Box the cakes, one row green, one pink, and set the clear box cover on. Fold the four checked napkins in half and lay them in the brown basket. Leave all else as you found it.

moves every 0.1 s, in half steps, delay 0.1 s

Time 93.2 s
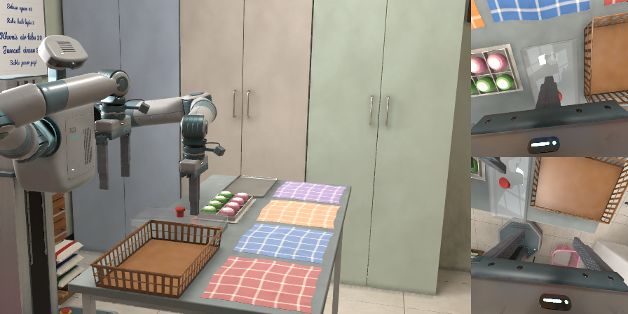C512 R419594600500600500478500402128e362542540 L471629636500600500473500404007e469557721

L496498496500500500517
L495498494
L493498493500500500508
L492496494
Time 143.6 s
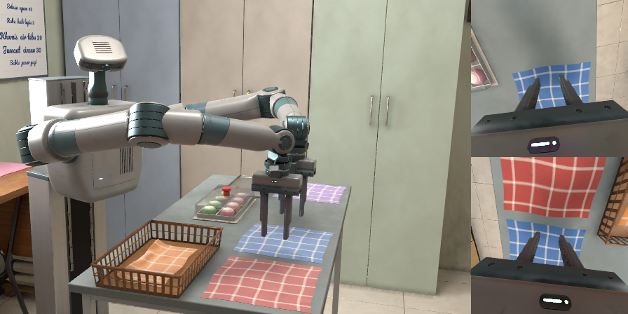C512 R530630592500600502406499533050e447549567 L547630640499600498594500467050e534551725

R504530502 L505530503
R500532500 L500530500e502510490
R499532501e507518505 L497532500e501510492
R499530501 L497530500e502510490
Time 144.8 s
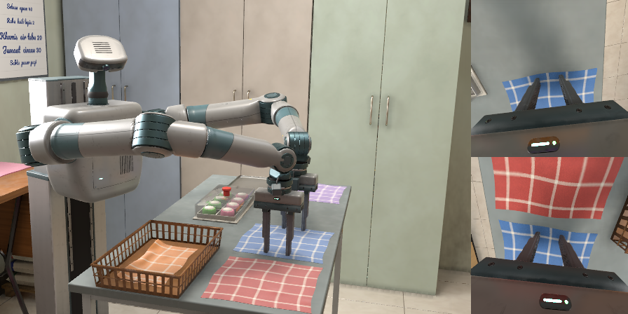C512 R531641592501600502406500533050e450555568 L548641641499600498594500467050e535557724

hold
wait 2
R497502500500500500496 L497500500500500500496
hold
R497502500500500500497 L497500500500500500496
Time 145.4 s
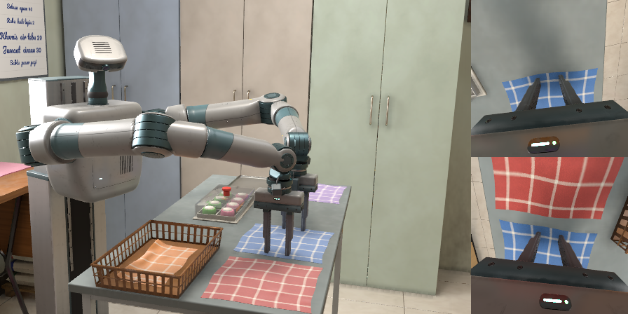C512 R531641592501600501406500533046e450555569 L548641641499600498594500467046e535557724

hold
R497502500501500499496 L497500500500500500496
hold
L497500500500500500497
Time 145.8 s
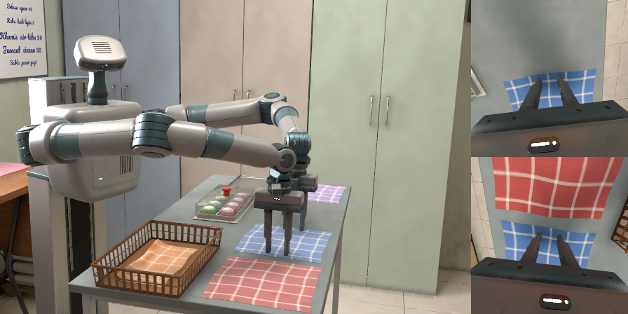C512 R531641592501600501406500533040e450555569 L548641641499600498594500467041e535557724

hold
R497502500500500500496 L497500500500500500496
hold
R497502500500500500497
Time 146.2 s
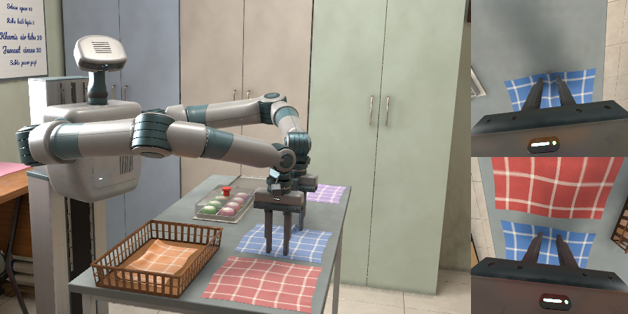C512 R531641592501600502406500533037e450555568 L548641641499600498594500467034e535557724

hold
R497502500500500500496 L499500499500500500496
hold
hold
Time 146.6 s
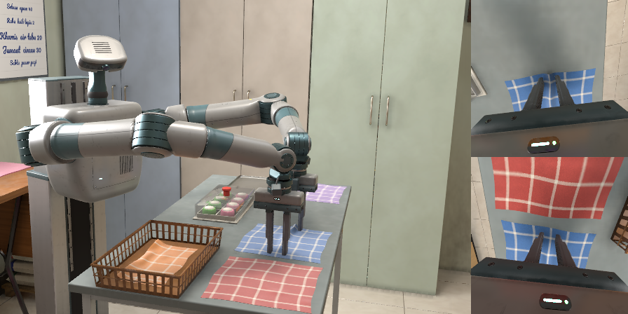C512 R531641592501600502406500533030e450555568 L548641641499600498594500467030e535557724

hold
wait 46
R497502500500500500496 L497500500500500500496
hold
R497502500500500500497 L497500500500500500497
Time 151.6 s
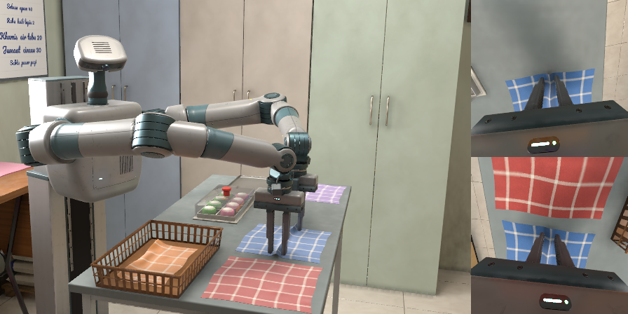C512 R531641592501600501406500533027e450555569 L548641640499600498594500467027e535557724

hold
R497502500501500499496 L497500500500500500496
hold
R497502500501500499497
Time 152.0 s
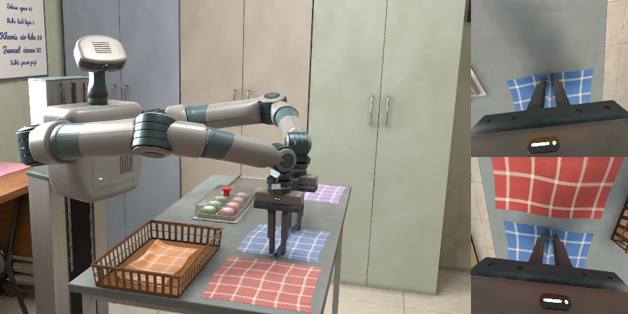C512 R531641592501600501406500533021e450555569 L548641640499600498594500467020e535557724

R497502500500500500490
R497502500500500500496 L499500501500500500496
R497502500500500500504
L499500501500500500497
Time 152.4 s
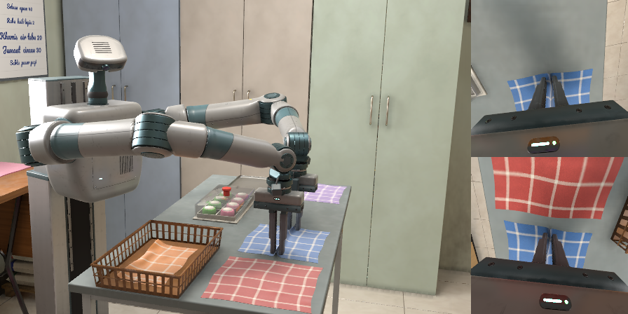C512 R531641592501600502406500533015e450555568 L548641640499600498594500467016e535557724

hold
R497502500500500500496 L497500500500500500496
hold
R497502500500500500497
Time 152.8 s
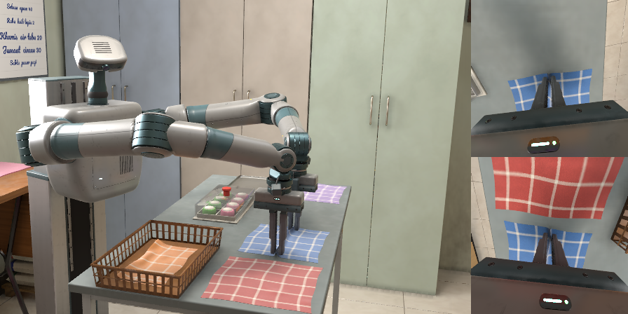C512 R531641592501600501406500533011e450555568 L548641641499600498594500467009e535557724

hold
R497502500500500500497 L497500500500500500497
hold
L497500500500500500497
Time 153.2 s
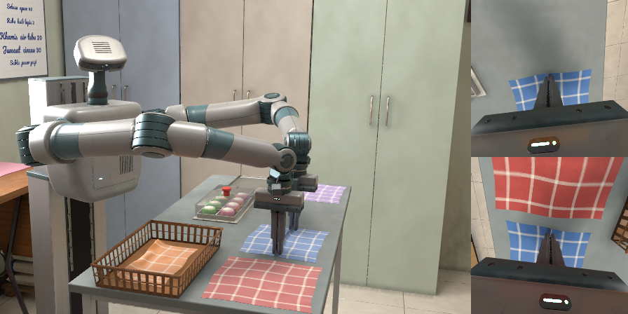C512 R531641592501600501406500533002e450555569 L548641640499600498594500467003e535557724

hold
hold
L497500500500500500505
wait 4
R497498500 L497496500
R497494500 L497492500
R497486500 L497484500
R497478500 L497476500
R496466501 L497466500
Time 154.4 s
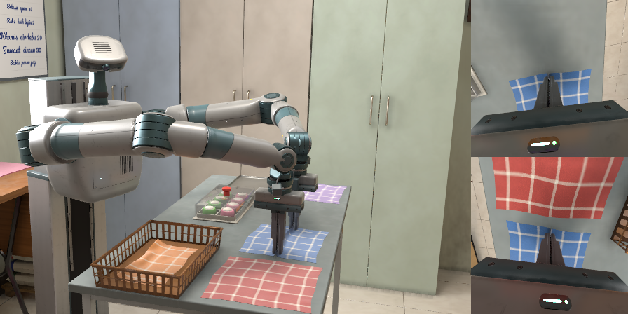C512 R531641592500600501406500533002e450555569 L548641640499600498594500467002e535557724

R496460501 L497460500
R497454500 L499454499
R497452500 L499450499
R497448500 L497446500
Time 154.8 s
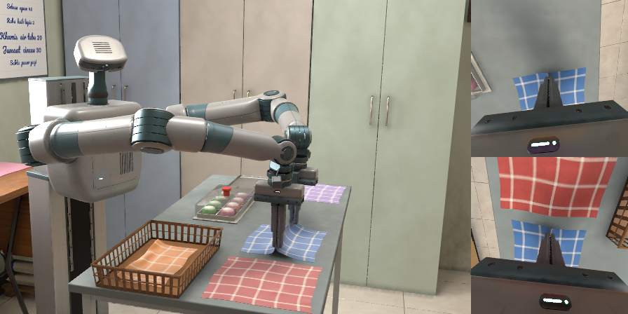C512 R531635592501600501406500533002e450552569 L548635640499600498594500467002e535554725

R497444500 L497444500
R497440500 L497440500
R496440501 L497440500
R497440500 L497440500
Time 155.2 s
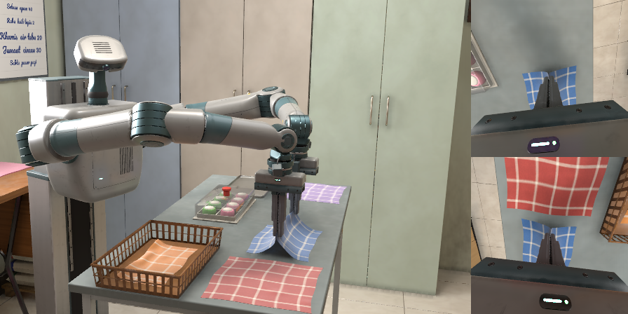C512 R531627592501600501406500533002e449548569 L548627641499600498594500467002e534551725

R497440500 L497440500e493472493
R497442500 L497442500e492468491
R497444500 L497446500e494474490
R496450501 L497450500
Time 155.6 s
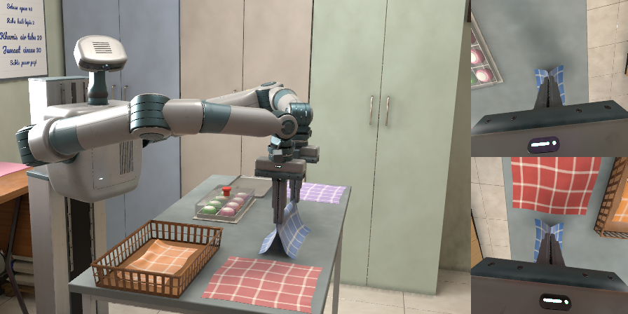C512 R531618592501600501406500533002e448544570 L548618640499600498594500467002e533546726

R496456498 L496454498
R495460497 L495458497
R489460494 L490460495
R482462489 L484462488
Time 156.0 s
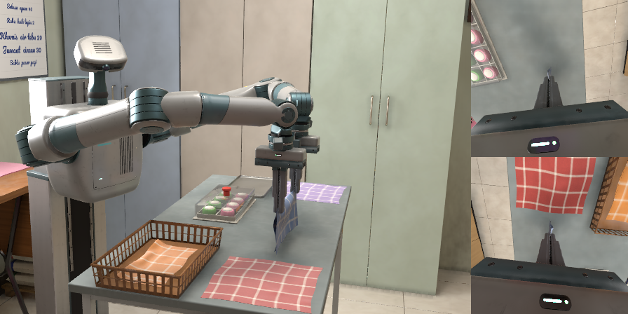C512 R531611592501600501406500533002e447540571 L548611640499600498594500467002e532543725

R474462483 L476460482
R467462475 L465462475
R461462468500498500500 L458462471
R454462463e464474465 L453464465
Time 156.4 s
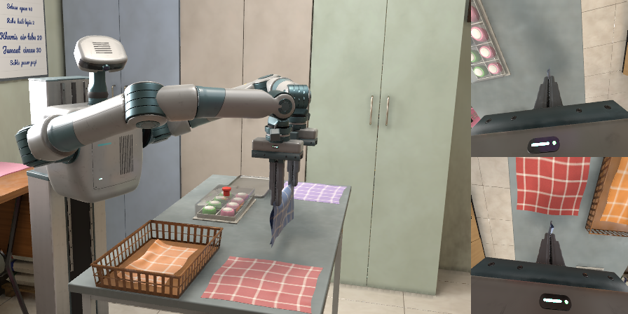C512 R528605590501600501406500533002e444537569 L545605638499600498594500467002e531540723

R450464459e460476461 L449464460500498500500
R446464457e454476458 L443464457
R443468454500498500500e452480455 L439466455
R440470454e449482454 L438470454500498500500
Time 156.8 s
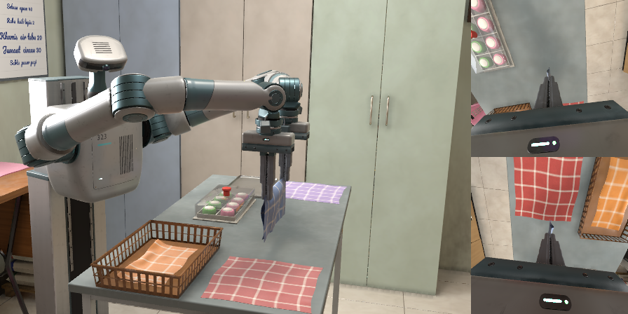C512 R521600584501600501405500532002e437532562 L538599632499600498595500468002e530536718

R441472451e449484454 L438472454
R439476452501498501500e449490454 L436476452500498500500
R441480451e449490457 L438480454500498500500
R442484453 L439486455
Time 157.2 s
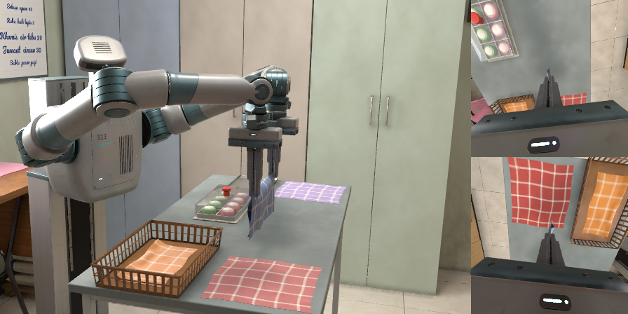C512 R512595576501600501405501531002e429528555 L528595625499600498595500469002e528532711

R445488456 L442490455500498500500
R446494457500498500500 L444492458e485486449
R446496457 L444496458e485486449
R445498456500498500500 L443498457
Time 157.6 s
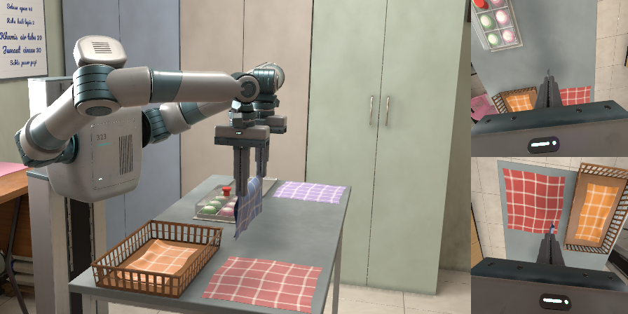C512 R504593569501600502405500530002e420527548 L519593618500600499595500469002e526529703

R440498454 L439500455499498501500
R439500452 L436500452
R436500449 L435500451
R436502449501498501500 L432500448500498500500
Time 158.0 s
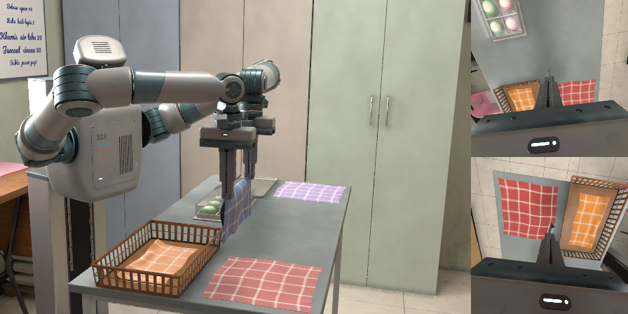C512 R495593561501600502405501530002e411527541 L510594610499600498595500470002e523527696

R435502448 L431502449
R434502449e440506468 L432502451
R436500449499498501500 L435502451
R439500452 L438502454e470492441
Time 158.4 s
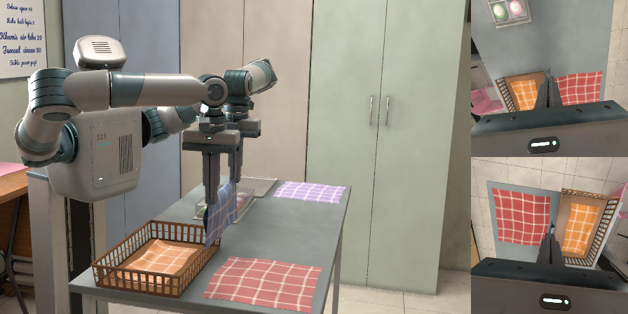C512 R485594553501600502404500529002e401528535 L500594602499600499596500471002e519526686

R443500457 L440500457
R449502460500498500500 L446500460499498501500
R453500465 L450500464
R459500469 L458502471
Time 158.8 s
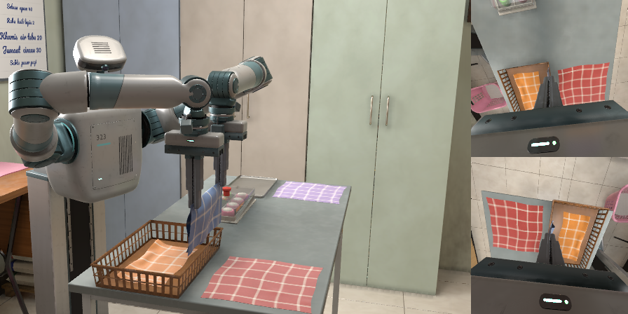C512 R476594546501600502404500528002e391529531 L490594595499600499596500471002e514524677

R466500474 L466502477
R474500483 L474500483
R482498489 L482498489
R490498495 L489498494
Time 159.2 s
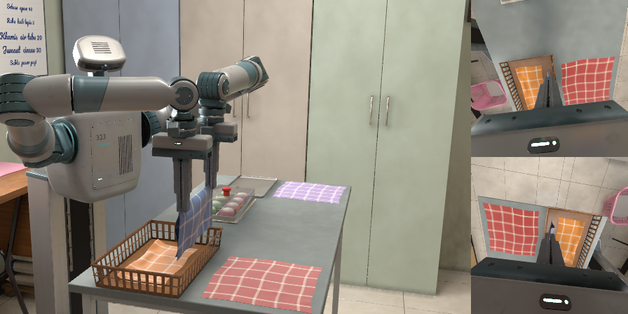C512 R470595541501600502404500528002e385530528 L484595590499600498596501472002e511524672

hold
hold
hold
hold
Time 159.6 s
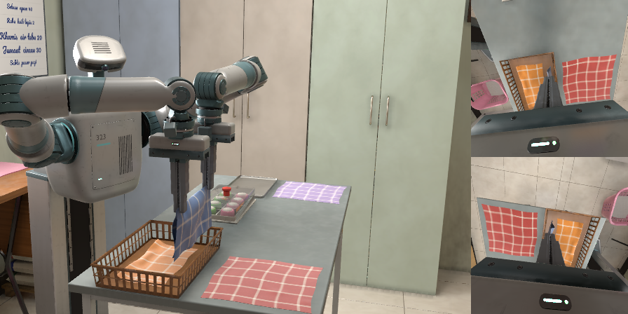C512 R469595540501600502404500528002e384531528 L483595589499600498596501472002e511524671

hold
hold
hold
hold
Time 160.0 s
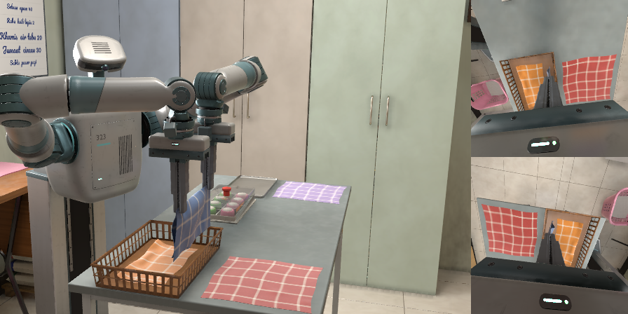C512 R469595540501600502404500528002e384531528 L483595589499600498596501472002e511524671

hold
hold
hold
hold
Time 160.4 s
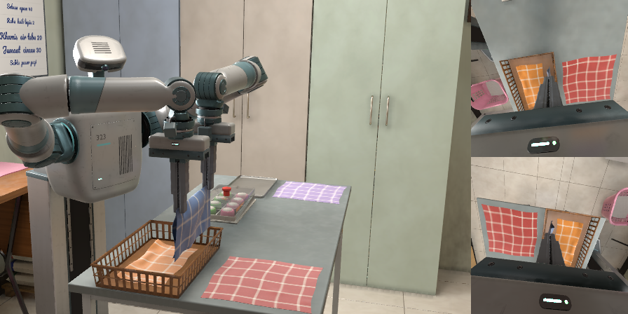C512 R469595540501600502404500528002e384531528 L483595589499600498596501472002e511524671

hold
R500502503 L500502503
R500506503 L500508503
R500516503 L501518504
R501524501 L501526504
R501534501 L503534503
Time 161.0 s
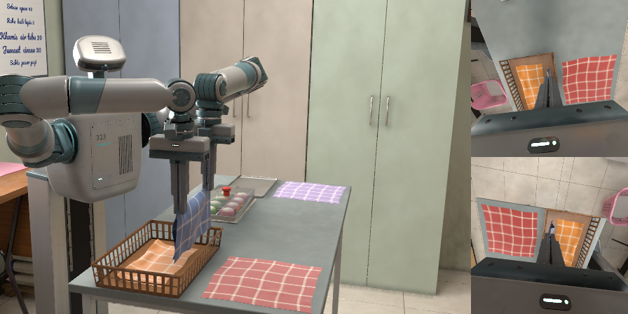C512 R469596540501600502404500528002e384531528 L483596589499600498596501472002e511525671

R501540501 L501540501
R501542501e509516495 L501542501
R501542501 L501542501500498497500
R503538503 L503538503
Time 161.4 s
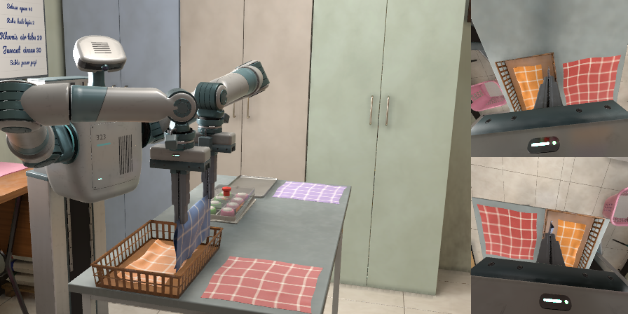C512 R469602539501600502404500528002e385534527 L484602589499600498596501472002e512528670

R501534504 L500536503
R498528504499500499500 L498530504
R496522504 L494524505
R488518505499500496500 L488518505497500497500
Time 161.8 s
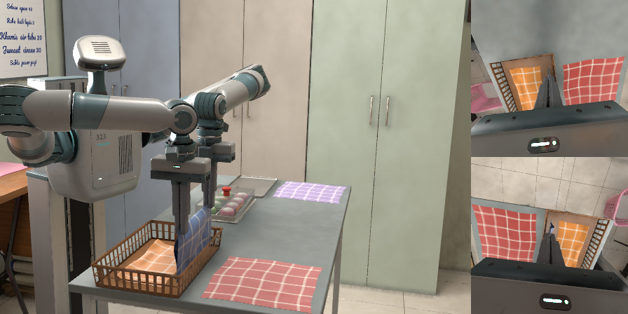C512 R470608539501600502404500528002e385536526 L484608589500600499596500473002e513530669

R483516507498500494500 L483516507498500494500
R478516509499500493500 L478516509
R477514510498500491500 L477514510499500493500
R474514510498500491500 L474514510498500491500
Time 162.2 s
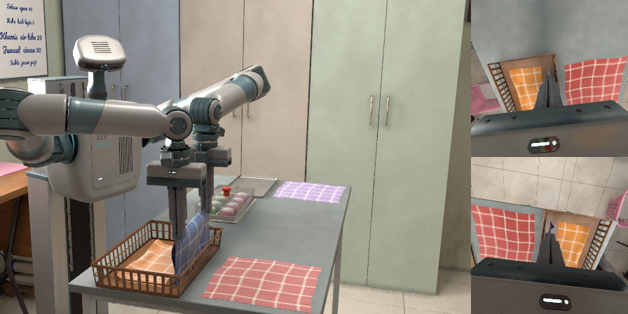C512 R468611540503600501404503528002e382538524 L482612589502600498596497473002e513530668

R472512511498498491500 L472512511496500490500
R467512511496500490500 L468512512496500490500
R465510512498500489500 L465510512496500490500
R464512513498500489500 L464512513496500490500e477480483
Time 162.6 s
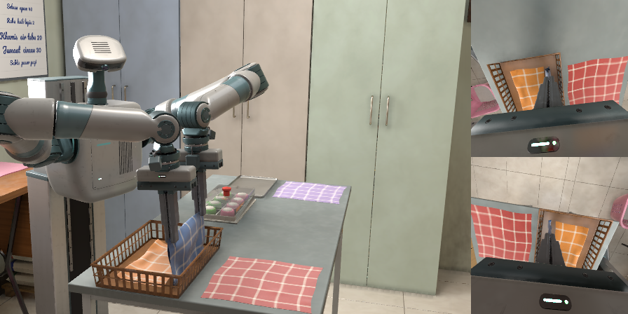C512 R463614541508600500404508527002e375539523 L477614591507600496596492473002e511529667

R464512513498500489500 L464512513497500487500e473478481
R465514512497500487500 L464514513497500487500
R464516513495500488500e451514493 L464516513497500487500
R465518512496500490500e451514493 L464520513496500490500
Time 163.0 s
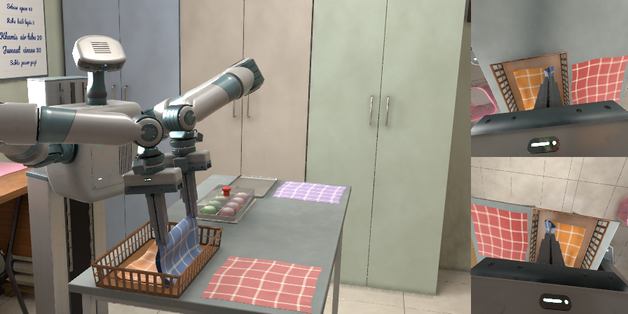C512 R458616543515599498405515527002e366542521 L472616592514599494595485473002e507525664

R465520512496500490500e452516494 L465522512496502490500
R465522512498500489500 L467524514496500490500
R465524512498500489500 L465524512496500490500
R465524512496500490500 L465524512496500490500
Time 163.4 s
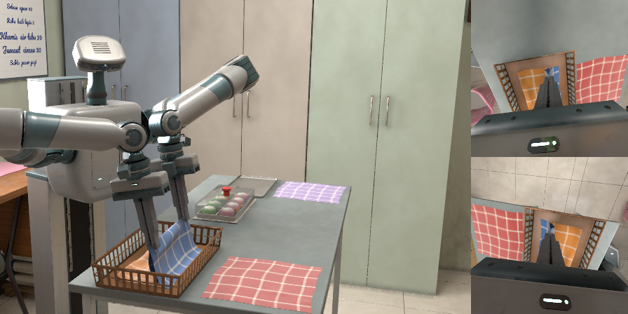C512 R452620544521598496406521527002e358544520 L466620594519598492594479473002e503523661

R468526512498500491500 L468524512498500491500
R468526512498500491500 L468526512498500491500
R470528511499500493500 L470528511498500491500
R468530512499500493500 L468532512498500491500
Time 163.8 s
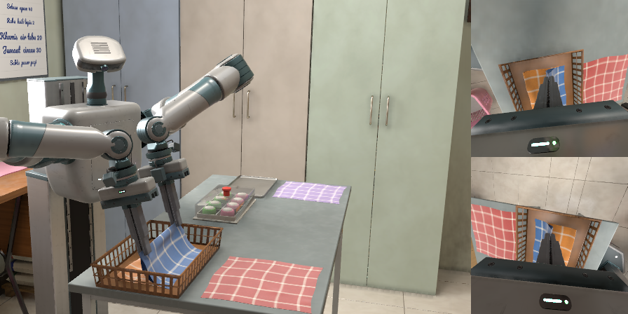C512 R447624546526596495407527527002e351548519 L461624595525597491593474474002e499523656

R468534512498500494500 L468534512498500491500
R468534512496500493500 L468536512
R470534511496500493500 L470534511498502494500
R472532511 L472532511498502494500
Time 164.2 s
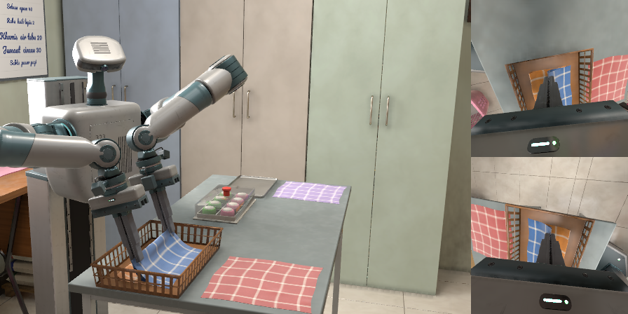C512 R442629547530595493408531526002e345553519 L456629597529595490592469474002e494524651

R477528510499498496500 L477528510
R481522509499500496500 L481522509499500496500
R487514506e482510500 L487516506
R493508504e490500501
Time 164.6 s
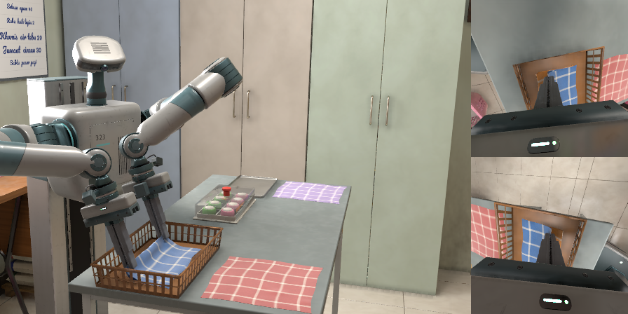C512 R438634548533594493409534526002e340557519 L452634598531594489590467474002e490525646

Re497502500
L498500504
hold
hold
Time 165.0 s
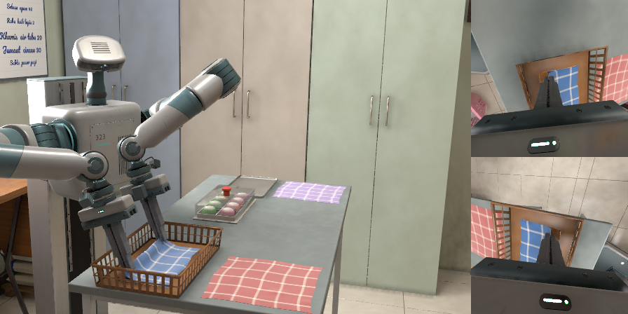C512 R437636549534594492410534526002e339558519 L451636598532594489590466474002e489526645

hold
R499498501500500500522 L500498503500500500522
hold
hold
hold
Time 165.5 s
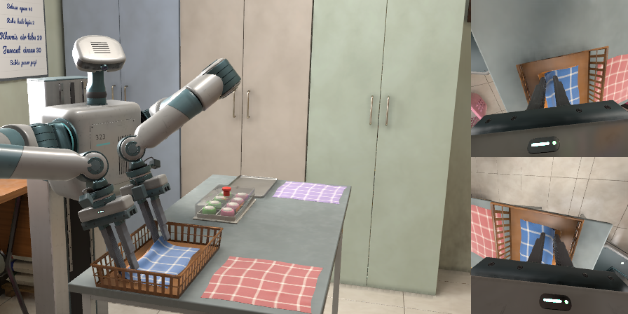C512 R437636548534594492410534526024e339558519 L451636598532594489590466474024e489526645

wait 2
R498492504 L497494503
R497488505500500503500 L497490503500500503500
R494480505501500504500 L494482502501500504500
R493476504502500509500 L493476504502500509500
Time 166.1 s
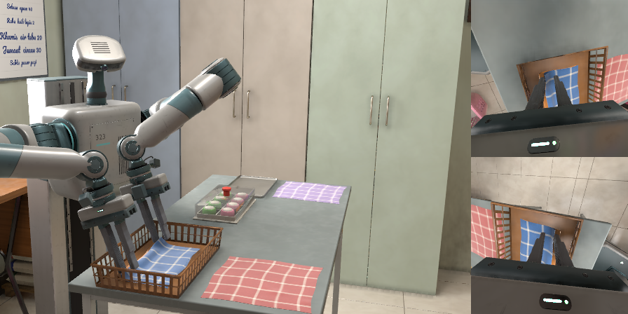C512 R437635549533594493410534526024e339558519 L451635598531594489591467474024e489526645

R493472504504500510500 L493470504504500510500
R496468504503500513500 L494468505502500511500e517490522
R500464503503500513500 L498466504503500513500
R504462502503500516504e533464501 L504464502505500514504
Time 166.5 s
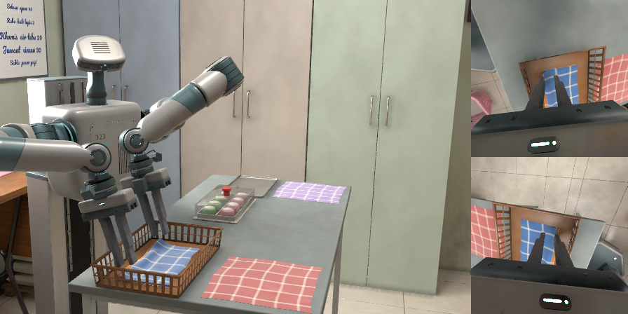C512 R436631549528596494408528527024e340555519 L450631598526596491592472473024e492525648

R510460499503500516500e542460503 L511460498505500517500
R516458497505500517507 L516458497505500517503
R520456498505500517500 L521458497505500517500
R520458498505500517508 L521460497505500517500
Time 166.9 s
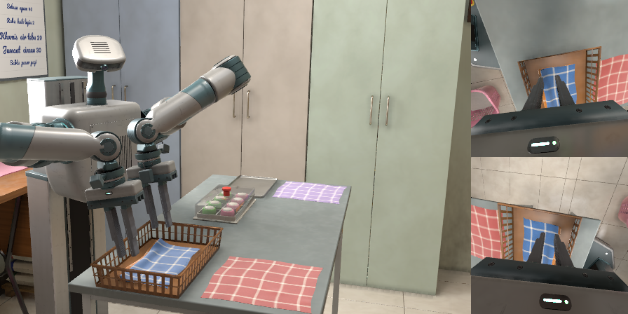C512 R438625548519598497406519527024e346549519 L452625598518598493594481472031e497524653

R517464498503500516500 L517466498503500516500
R513472499502500511500 L513474499502500511500
R508482501 L507484499
hold
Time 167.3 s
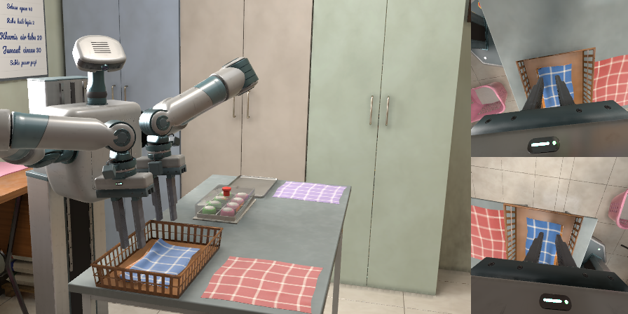C512 R440620548511599499404511527032e353545520 L455620597510599495595489472031e503525659

hold
hold
hold
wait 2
R506498500501500501500 L506498500501498501503
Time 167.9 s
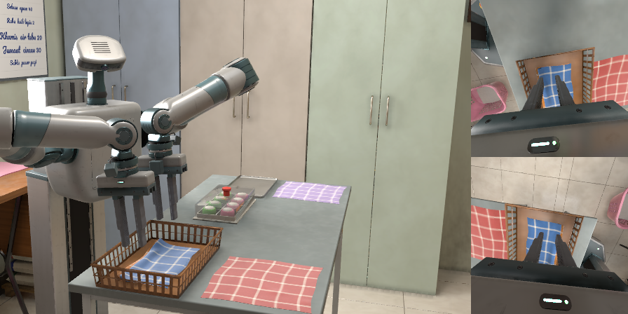C512 R441619548511599499404511527032e354544520 L455619597509599495595490472031e503525659

R511498498501500501504 L513496499501498501504
R524498494501500504500 L526496496500500503500
R536498492501500504503 L537496491501500504504
R550496487500500506500 L550496487501500504500
